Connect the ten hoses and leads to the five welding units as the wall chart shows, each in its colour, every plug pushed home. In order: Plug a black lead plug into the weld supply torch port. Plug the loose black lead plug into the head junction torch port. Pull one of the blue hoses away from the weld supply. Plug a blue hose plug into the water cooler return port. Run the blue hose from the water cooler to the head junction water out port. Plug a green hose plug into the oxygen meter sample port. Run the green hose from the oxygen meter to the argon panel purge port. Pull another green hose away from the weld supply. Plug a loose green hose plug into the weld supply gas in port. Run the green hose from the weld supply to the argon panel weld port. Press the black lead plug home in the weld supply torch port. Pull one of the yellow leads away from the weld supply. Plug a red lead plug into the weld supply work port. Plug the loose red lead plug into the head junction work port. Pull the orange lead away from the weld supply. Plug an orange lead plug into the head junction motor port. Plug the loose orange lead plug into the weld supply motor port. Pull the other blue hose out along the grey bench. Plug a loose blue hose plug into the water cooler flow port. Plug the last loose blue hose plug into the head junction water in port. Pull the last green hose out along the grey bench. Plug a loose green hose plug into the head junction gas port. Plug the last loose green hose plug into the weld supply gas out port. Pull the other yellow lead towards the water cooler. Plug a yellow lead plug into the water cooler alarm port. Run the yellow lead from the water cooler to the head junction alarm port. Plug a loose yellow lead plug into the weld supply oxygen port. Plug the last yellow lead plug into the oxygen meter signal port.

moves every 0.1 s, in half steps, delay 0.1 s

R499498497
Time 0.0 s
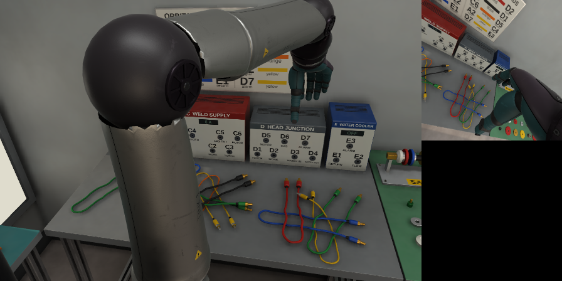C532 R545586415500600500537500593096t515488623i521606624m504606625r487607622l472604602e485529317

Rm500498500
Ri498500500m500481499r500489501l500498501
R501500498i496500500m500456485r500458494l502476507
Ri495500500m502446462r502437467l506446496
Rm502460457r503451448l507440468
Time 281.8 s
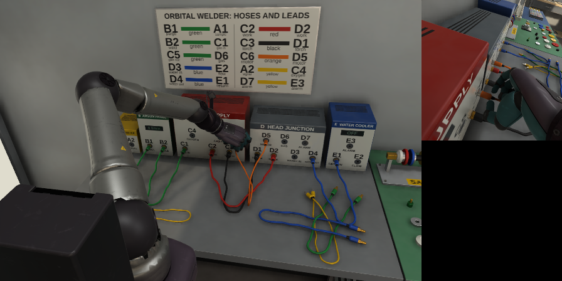C532 R516669508509591541598500479007t518531606i518563608m507543572r490541562l478540555e430581433

R502492482r500500502l500500502
R504480457r500500502
R509468417500498500500l501500502
R515460376
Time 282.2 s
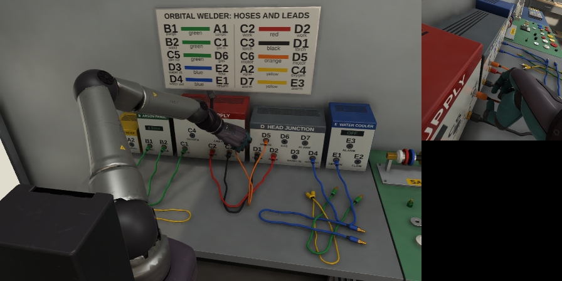C532 R516668504509591541598500479006t518531606i518563608m506543574r490541564l478540558e430580432

R523464345498498499500r500499501
R526476328498498499500l500499501
R530488319497496501500r500499501
R532494316
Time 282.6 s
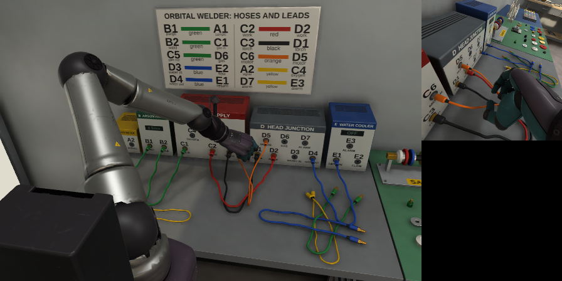C532 R519663481509591541598500480006t518531606i518563608m506543574r490540566l479539559e428567423

R532502316
R534512317500498500500
R532540339500498500500
R530582374500496500500e581518541
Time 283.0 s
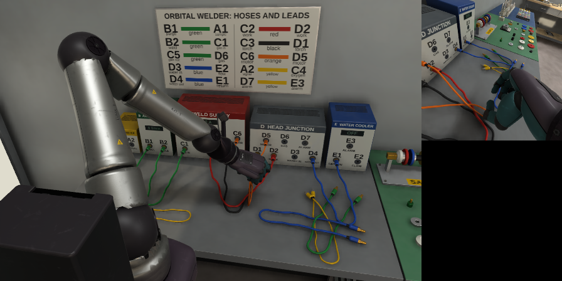C532 R525663451508591541598500482006t518531606i518563608m506543574r490540566l478539559e435554415

R525608418
R518608454499498502500
R510582478
R505548489
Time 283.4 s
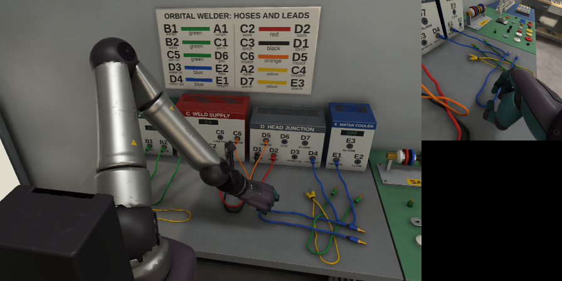C532 R529679439507591540599500484006t518531606i518563608m506543574r490540566l478539559e446560423

hold
hold
hold
hold
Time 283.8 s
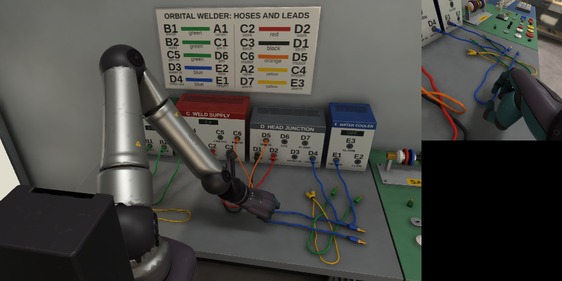C532 R529683438507591540599500484006t518531606i518563608m506543574r490540566l478539559e449565428

R503512509
R503526521
R503542528
R501550527
R502550518
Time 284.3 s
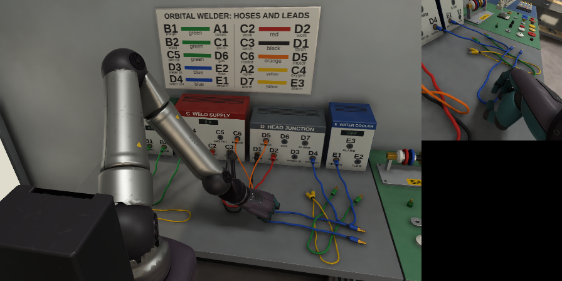C532 R530687441507591540599500484006t518531606i518563608m506543574r490540566l478539559e449569430

R502544511
R501530503
hold
hold
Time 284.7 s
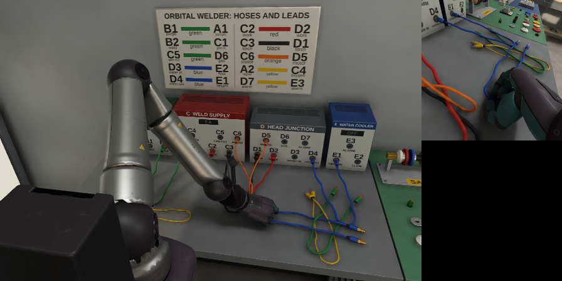C532 R530694443507591540599500484006t518531606i518563608m506543574r490540566l478539559e449576435

hold
hold
Rt500505500i501495500
hold
hold
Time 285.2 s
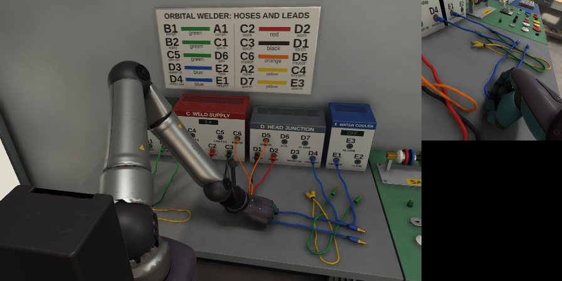C532 R530694443507591541599500484005t518532606i518562607m506543574r490540566l478539559e449577435

Ri500496501
Ri500496501
Rt499496501i500496501
Ri500495500
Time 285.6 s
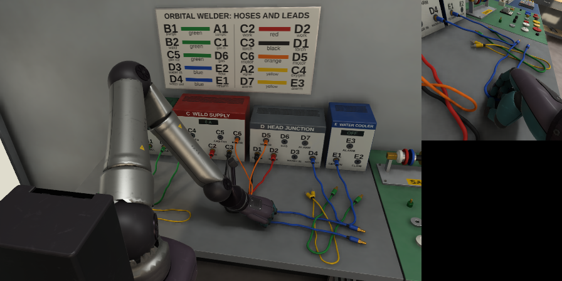C532 R530694443507591541599500484000t518536606i519556608m506543574r490540566l478539559e449577435

hold
Ri501496499
Ri501496499
Ri501496499
